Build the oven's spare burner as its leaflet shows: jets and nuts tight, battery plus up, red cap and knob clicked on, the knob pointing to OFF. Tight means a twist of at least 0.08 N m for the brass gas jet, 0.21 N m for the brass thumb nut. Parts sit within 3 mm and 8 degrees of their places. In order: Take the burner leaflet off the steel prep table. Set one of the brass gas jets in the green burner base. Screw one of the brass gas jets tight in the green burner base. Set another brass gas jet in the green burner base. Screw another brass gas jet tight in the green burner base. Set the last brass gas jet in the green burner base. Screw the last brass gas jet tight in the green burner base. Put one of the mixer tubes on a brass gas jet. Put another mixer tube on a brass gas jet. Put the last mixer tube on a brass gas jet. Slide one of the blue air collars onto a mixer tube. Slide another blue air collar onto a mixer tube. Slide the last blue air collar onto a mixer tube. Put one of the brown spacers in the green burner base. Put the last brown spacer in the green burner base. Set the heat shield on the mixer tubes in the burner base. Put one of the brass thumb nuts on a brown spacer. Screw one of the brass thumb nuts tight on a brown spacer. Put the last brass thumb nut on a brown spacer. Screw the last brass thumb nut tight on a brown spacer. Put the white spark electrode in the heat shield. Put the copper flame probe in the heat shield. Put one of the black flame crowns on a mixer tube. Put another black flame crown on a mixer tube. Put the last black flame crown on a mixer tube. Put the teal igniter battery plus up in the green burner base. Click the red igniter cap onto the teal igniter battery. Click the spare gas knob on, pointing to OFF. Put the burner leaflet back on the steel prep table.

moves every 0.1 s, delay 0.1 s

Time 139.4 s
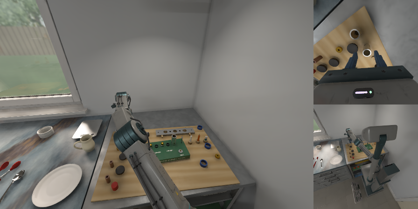C529 R447635411500600500534500594050e476577328

R504518501
R502520501
R501517500
R500511500
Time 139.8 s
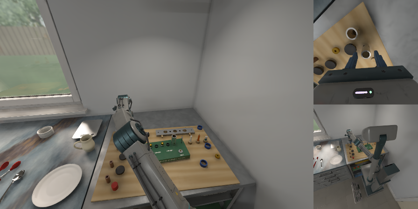C529 R448641411500600500534500594050e475578328

hold
R500502500500500500460
R500500500501500500460
R501500500501500500465
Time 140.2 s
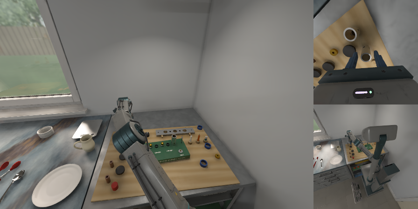C529 R448644411500600500534500594035e475578328

R501500500500500500500
R501499500
R500493500
R501486500
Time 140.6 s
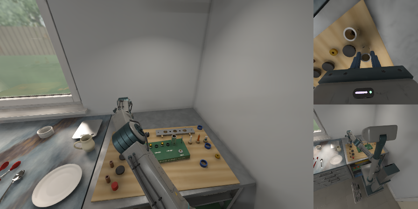C529 R448644411500600500534500594029e475578327

R508481497
R518480492
R532481484500499500500
R545484477500498500500
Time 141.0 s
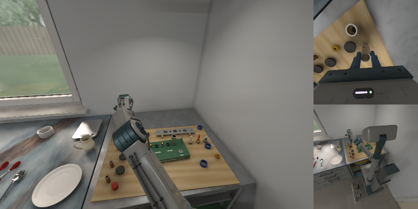C529 R452638410500600500534500594029e476574325

R554485474500498500500
R557484473500498499500
R557484472500498499500e520465472
R557484472499497499500e522468474
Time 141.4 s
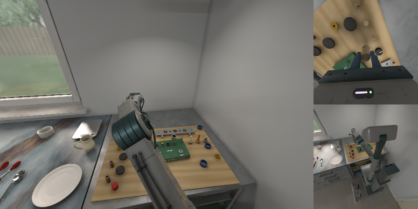C529 R474631399499600501531500595029e485553311

R557484472
R556484474500498499500
R550486476500498500500
R542489480
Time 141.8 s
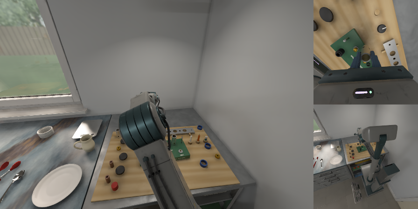C529 R497625388500600501528499596029e496541302

R532499486
R522508491
R511512495500499499500
R504510498
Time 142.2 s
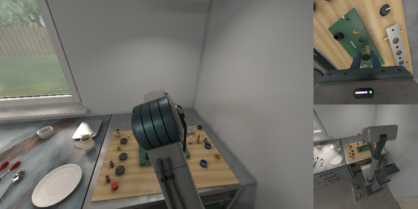C529 R508626382499600500527500596029e500538299

R500506499
hold
hold
hold
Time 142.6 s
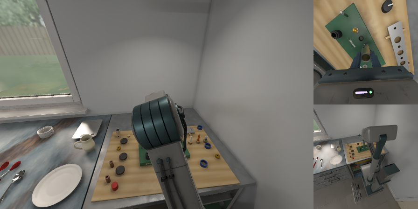C529 R509628382500600501527499596029e500539299

hold
R500505500
R501510500
R501514500499501500500
R500514501
R500512501
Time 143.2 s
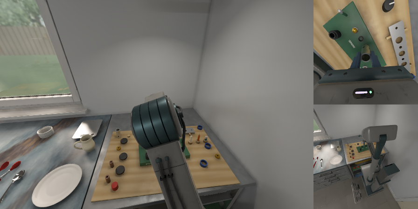C529 R509632382500600500527500596029e499540302

R500510500
R501508499
R500507500
R500504500
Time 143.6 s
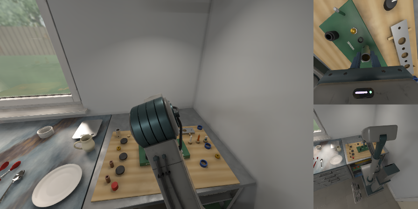C529 R509636382500600500527500596029e498541303

hold
hold
R500501500500500500513
hold
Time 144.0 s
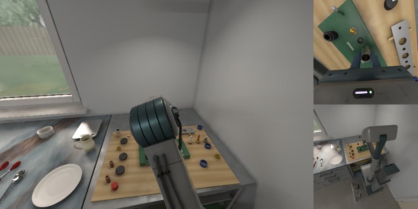C529 R509636382500600500527500596031e498541303

hold
hold
R500496500
R500489500
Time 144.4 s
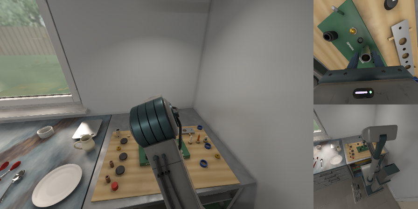C529 R509636382500600500527500596042e498541303

R497479501500497500500
R491468503500492500500
R479469507500483499508
R465479512500472499500
